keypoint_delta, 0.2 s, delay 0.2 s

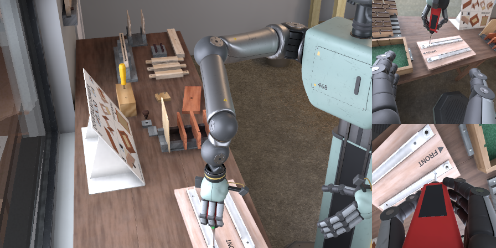R 66 1040 1101, 1 100 1, -27 1 -96, 36, tips 0 -25 144, 23 24 146, 0 29 146, -23 28 146. L 365 954 1030, -84 47 25, 22 -12 97, 126, tips 0 76 145, 23 -74 147, 0 -74 147, -23 -74 147. Base. Camera 1204, -1 55 84, 100 2 0

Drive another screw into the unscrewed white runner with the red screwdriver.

R501506500496500488503500517t500530486i500480493m500489497r500482495 L500500500499500500499500500 B500500500
